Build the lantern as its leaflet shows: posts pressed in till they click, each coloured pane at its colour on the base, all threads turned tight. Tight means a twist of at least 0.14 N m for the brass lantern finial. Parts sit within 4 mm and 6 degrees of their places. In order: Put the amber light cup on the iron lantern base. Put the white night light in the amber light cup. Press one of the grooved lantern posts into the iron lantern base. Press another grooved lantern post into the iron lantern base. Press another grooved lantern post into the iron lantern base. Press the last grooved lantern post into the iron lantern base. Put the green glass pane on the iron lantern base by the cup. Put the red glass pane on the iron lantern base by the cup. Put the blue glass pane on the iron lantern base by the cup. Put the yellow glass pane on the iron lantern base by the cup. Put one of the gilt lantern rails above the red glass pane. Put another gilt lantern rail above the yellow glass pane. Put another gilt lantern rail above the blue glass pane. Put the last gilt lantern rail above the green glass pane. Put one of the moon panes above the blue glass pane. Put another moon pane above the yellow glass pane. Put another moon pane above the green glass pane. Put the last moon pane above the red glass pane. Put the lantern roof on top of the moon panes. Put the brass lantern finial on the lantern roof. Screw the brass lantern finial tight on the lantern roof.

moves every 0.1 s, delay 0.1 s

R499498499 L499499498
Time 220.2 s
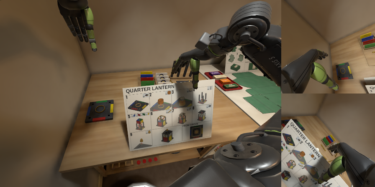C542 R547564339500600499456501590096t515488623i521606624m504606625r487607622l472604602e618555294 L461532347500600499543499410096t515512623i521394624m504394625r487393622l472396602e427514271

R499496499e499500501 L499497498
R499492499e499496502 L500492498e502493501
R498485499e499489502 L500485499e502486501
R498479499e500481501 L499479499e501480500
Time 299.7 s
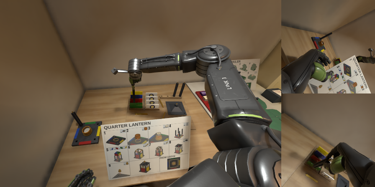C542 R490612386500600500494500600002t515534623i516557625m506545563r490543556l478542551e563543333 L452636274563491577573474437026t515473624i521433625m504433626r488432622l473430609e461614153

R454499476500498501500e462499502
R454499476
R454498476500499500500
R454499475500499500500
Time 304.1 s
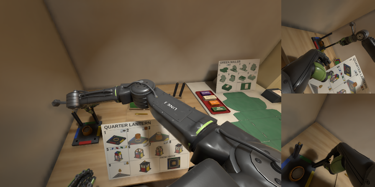C542 R429633356500600502492498600002t516534623i516557625m506545563r490543556l478542551e507570324 L452636275563491577573474437026t515473624i521433625m504433626r488432622l473430609e461614154

R501499499
R501494499e500503500
R500493500e501504500
R500495500e502502500
R501498499e501502500
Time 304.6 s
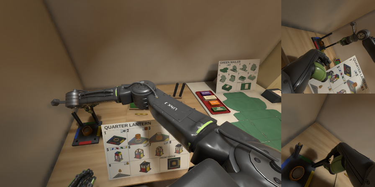C542 R429632355500600501492499600002t516534623i516557625m506545563r490543556l478542551e507571323 L452636274563491577573474437026t515473624i521433625m504433626r488432622l473430609e461614153

R501500498e500503499
R501503499500501501500
R501504500
R501504500500500500500
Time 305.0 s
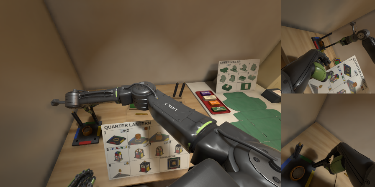C542 R428632355500600501493499600002t516534623i516557625m506545563r490543556l478542551e507572323 L452636274563491577573474437026t515473624i521433625m504433626r488432622l473430609e461614153

R501503499
hold
hold
R501499500
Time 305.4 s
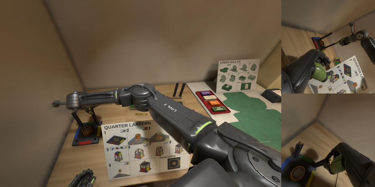C542 R428634355500600501493499600002t516534623i516557625m506545563r490543556l478542551e507573323 L452636274563491577573474437026t515473624i521433625m504433626r488432622l473430609e461614153

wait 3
R502503499
R502507499
R501509500e500511497
R501509500e500512497
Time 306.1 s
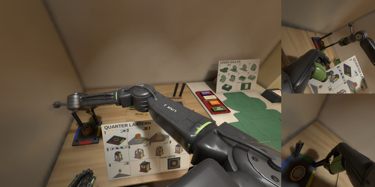C542 R429636355500600501493499600002t516534623i516557625m506545563r490543556l478542551e507574323 L452636274563491577573474437026t515473624i521433625m504433626r488432622l473430609e461614153

R502512499e500511497
R502514499
Rt503531486
hold
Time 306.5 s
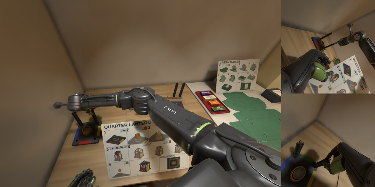C542 R428636356499600502493498600002t516534623i516557625m506545563r490543556l478542551e506577323 L452636275563491577573474437026t515473624i521433625m504433626r488432622l473430609e461614154

R502510500
R502506499
R502502499
R502498499
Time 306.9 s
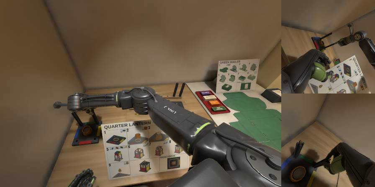C542 R428636356499600502493498600002t516534623i516557625m506545563r490543556l478542551e507577322 L452636275563491577573474437026t515473624i521433625m504433626r488432622l473430609e461614154

R502497499
R502496499
hold
R502496499
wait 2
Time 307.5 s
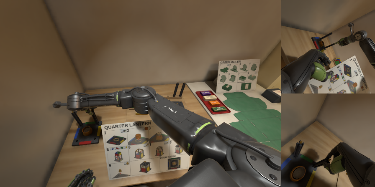C542 R429636355500600501493499600002t516534623i516557625m506545563r490543556l478542551e507576322 L452636274563491577573474437026t515473624i521433625m504433626r488432622l473430609e461614153

hold
R502498499
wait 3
Rt502519493i504480491
Rt500503499i500496499
Rt500498500i500502500
Rt500496500i500503500
Rt500492500i500508500m500499502r500499501l500499501
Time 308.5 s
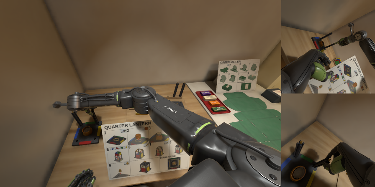C542 R429636355500600501493499600005t516533624i516559626m506545563r490543556l478542551e507576322 L452636274563491577573474437026t515473624i521433625m504433626r488432622l473430609e462614153

Rt500490500i500511499m500501504r500499502l500500503
R501499500t499494501i499510500m500500505r500498506l500499504
Ri499504500m500499503r500499504l501497504
R501495500m500498507r501497504l501498505
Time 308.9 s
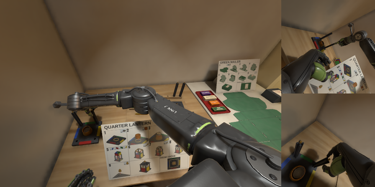C542 R429636355500600501493499600020t515523624i515571625m506545567r490541560l478541554e507576322 L452636274563491577573474437026t515473624i521433625m504433626r488432622l473430609e461614153

R501487500m500498505r501498503l500500503
R501477500r500499503l500501503
R502468499m500500502r500500502l501500502
R508466502m500501502r500501503
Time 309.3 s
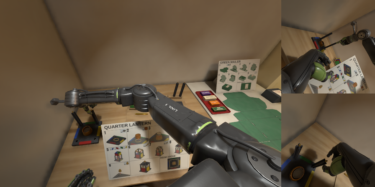C542 R429629355500600501493499600018t515524625i515570625m506543573r490539564l478540558e508574323 L452636274563491577573474437026t515473624i521433625m504433626r488432622l473430609e461614153

R523472510r500501501
R537481516500501500500r500501501e535489520
R545491520e541494520
R548496522e544499517
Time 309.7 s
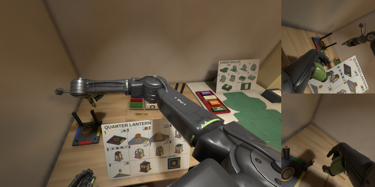C542 R437619359500600501493499600018t515524625i515570625m506544574r490540565l479539559e517569329 L452636274563491577573474437026t515473624i521433625m504433626r488432622l473430609e461614154

R548498522499501500500e546499514
R548498521e545498511
R548498521e544498508
R547497521500501500500
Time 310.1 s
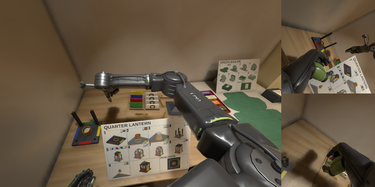C542 R461618369500600501495499600018t515524625i515570625m506544574r490540566l479539559e537568335 L452636274563491577573474437026t515473624i521433625m504433626r488432622l473430609e461614153

R548498522
R547498521
R548498521500501500500e541497497
R547498521e539496495
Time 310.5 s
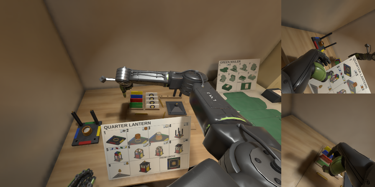C542 R479618378500600501495499600018t515524625i515570625m506544574r490540566l479539559e556568336 L452636274563491577573474437026t515473624i521433625m504433626r488432622l473430609e461614153

R547497521500501500500e535496494
R547497521500501499500e534496492
R546497521500501499500e531497491
R546498521500501500500e529498490
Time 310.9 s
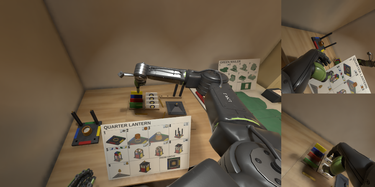C542 R502617388500600501497499600018t515524625i515570625m506544574r490540566l479539559e572566332 L452636274563491577573474437026t515473624i521433625m504433626r488432622l473430609e460614153

R547498521500501500500e528499489
R547498521500501500500e527497488
R547498521500501500500e523497489
R546497521e521497489
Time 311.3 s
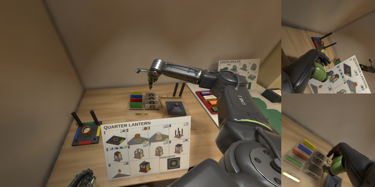C542 R523617397500600500498500600018t515524625i515570625m506544574r490540566l479539559e585565327 L452636274563491577573474437026t515473624i521433625m504433626r488432622l473430609e460614153

R546498521500501500500e517499490
R546497521e514498492
R546497521501501500500
R547499521
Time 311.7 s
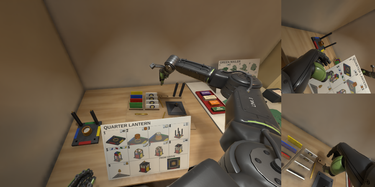C542 R544616407500600500500500600018t515524625i515570625m506544574r490540566l479539559e592563323 L452636274563492577573474437026t515473624i521433625m504433626r488432622l473430609e460613153

R546497521500501500500
R546497521
R545497520500501499500
R542499519501502499500
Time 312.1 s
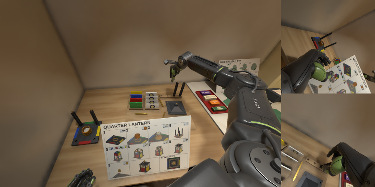C542 R565615416500600499501501600018t515524625i515570625m506544574r490540566l479539559e595563321 L452635274563491577573474437026t515473624i521433625m504433626r488432622l473430609e460614153

R534503516
R525507512
R514510506
R505509502
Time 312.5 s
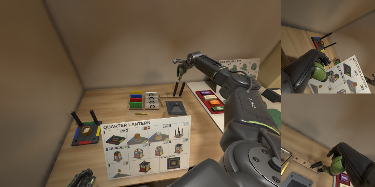C542 R579617423500600500502500600018t515524625i515570625m506544574r490540566l479539559e592565323 L452635274563491577573474437026t515473624i521433625m504433626r488432622l473430609e460614153

R501505499
R499500499
hold
hold
hold
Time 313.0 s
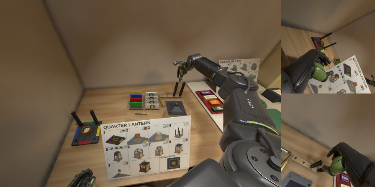C542 R580620423500600500502500600018t515524625i515570625m506544574r490540566l479539559e591566323 L452635274563491577573474437026t515473624i521433625m504433626r488432622l473430609e460614153

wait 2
R498498499
R497498499
hold
R498499499
hold
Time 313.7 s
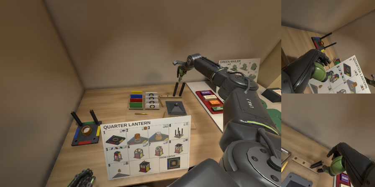C542 R579620423500600500502500600018t515524625i515570625m506544574r490540566l479539559e591566323 L452635274563491577573474437026t515473624i521433625m504433626r488432622l473430609e460614153

hold
R500505499499500500500e497499501
R500511498e497502502
R500515499500499500500e498505500
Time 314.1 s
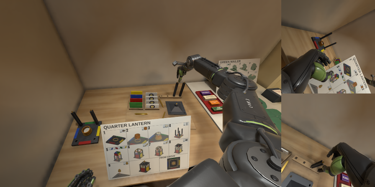C542 R579622423500600500502500600018t515524625i515570625m506544574r490540566l479539559e590567324 L452636274563491577573474437026t515473624i521433625m504433626r488432622l473430609e460614153

R500518499
R500518499500500500500
R499517499
R499514499
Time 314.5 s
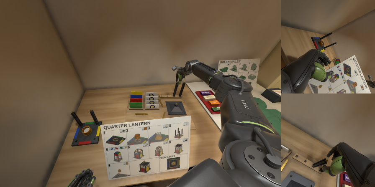C542 R579630423500600499502501600018t515524625i515570625m506544574r490540566l479539559e589569324 L452636274563491577573474437026t515473624i521433625m504433626r488432622l473430609e460614153

R499511499
hold
hold
hold
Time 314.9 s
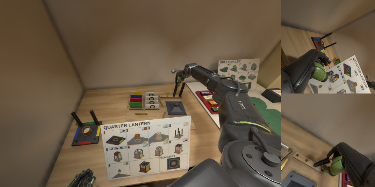C542 R579634423500600499502501600018t515524625i515570625m506544574r490540566l479539559e588572324 L452636274563491577573474437026t515473624i521433625m504433626r488432622l473430609e460614153

R500499499
hold
R499499499
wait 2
Rt500506500i500495500
hold
Ri500495500
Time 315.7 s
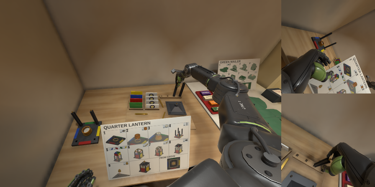C542 R579634423500600499502501600015t515526625i515568625m506544574r490540566l479539559e588572324 L452636274563491577573474437026t515473624i521433625m504433626r488432622l473430609e460614153

Rt500505500i500495500
Rt500504500i500495500
Rt500505500i501495500
Rt500505500i501495500
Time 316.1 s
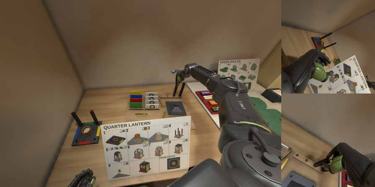C542 R579634423500600499502501600007t515531625i515563626m506544574r490540566l479539559e588572324 L452636274563491577573474437026t515473624i521433625m504433626r488432622l473430609e460614153

Rt500505500
Rt500509497i501490497m500500499r500500499l500500499
Rt502518493i503481493m500500497r500500497l500500497
R499497499t503525489i505474488
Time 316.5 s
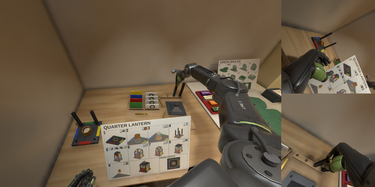C542 R579634423500600499502501600003t515534625i516561626m506544574r490540566l479539559e588572324 L452636274563491577573474437026t515473624i521433625m504433626r488432622l473430609e460614153

R499490499t503525489m500500497r500500497
R499480499t503527489i505473488m500500497r500500497l501501498
R498470497m500500497l501501498
R494462495500498500500t503528488i505472487m500500497r500500497l500501498
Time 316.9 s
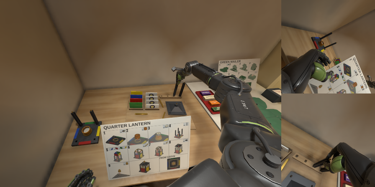C542 R579629422500600499502501600001t515535624i516559625m507544570r491540561l479540556e589570324 L452636274563491577573474437026t515473624i521433625m504433626r488432622l473430609e460614153

R484460490500495500500t504531485i506469484m500500497r500500497l500500498
R472463484500492500500t505534483i506467482m500500497l500500498
R462475477500490500500m500500497r499501498l500500498e513490493
R456488474500488500500t505533484m500500497l500501498e511492493
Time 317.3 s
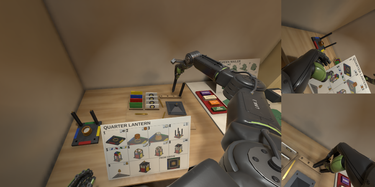C542 R570614418500600500493500600001t515536624i516559625m507544566r491540558l479540553e594564321 L452636274563491577573474437026t515473624i521433625m504433626r488432622l473430609e460614153

R454497473499487500500
R453500472499487500500m500501498r500501499
R453501473500487500500
R453501473500487500500
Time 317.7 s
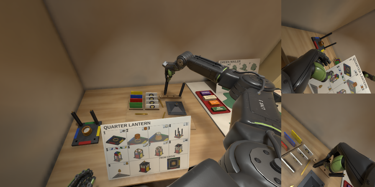C542 R553612408501600500476500597001t515536624i516559625m507544564r490541557l478541552e598563319 L452636274563491577573474437026t515473624i521433625m504433626r488432622l473430609e460614153

R452501472499487501500t506533484m500500499r500501499
R453501472499487501500
R452501472500487500500e492499506
R452501473500487500500
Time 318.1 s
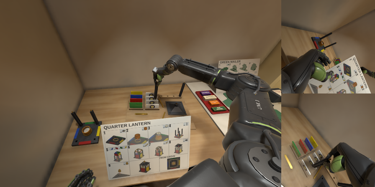C542 R532614396500600499458501591001t515536624i516559625m507545563r490542556l478541552e596564320 L452636274563491577573474437026t515473624i521433625m504433626r488432622l473430609e460614153

R453500473500487500500
R453501472500486500500
R453501472500487500500
R453501473499487501500
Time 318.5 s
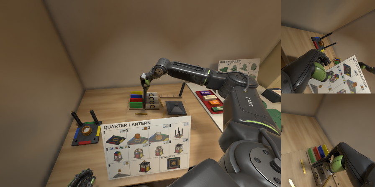C542 R511614385501600500440500580001t515536624i516559625m507545563r490542556l478541551e590564324 L452635274563491577573474437026t515473624i521433625m504433626r488432622l473430609e460614153

R453501472499487501500
R453501472500487500500e473501512
R453501473500487500500e473499511
R453500473500487500500
